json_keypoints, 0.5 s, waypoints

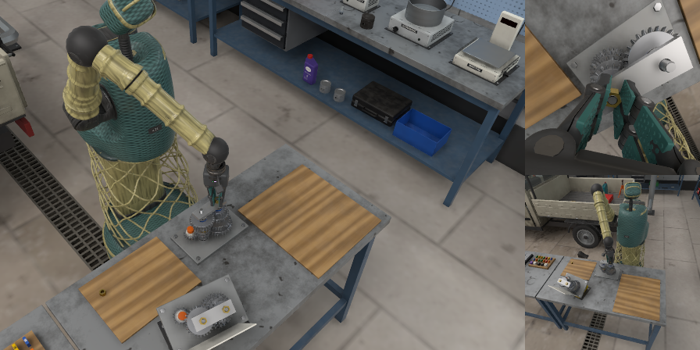R 686 -34 180, 0 1 -100, -70 -72 0, 15. Base. Camera 1598 -658 1455, -51 47 -72, 64 77 5
{"arm": {"points": [685.7, -35.1, 299.8, 697.8, -21.7, 179.9, 673.4, -46.8, 179.8]}, "base": [0.0, 0.0, 0.000]}

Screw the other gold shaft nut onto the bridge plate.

{"arm": {"points": [685.3, -38.7, 308.4, 703.6, -19.3, 188.7, 667.9, -56.0, 188.2]}, "base": [0.1, 0.1, 0.000]}
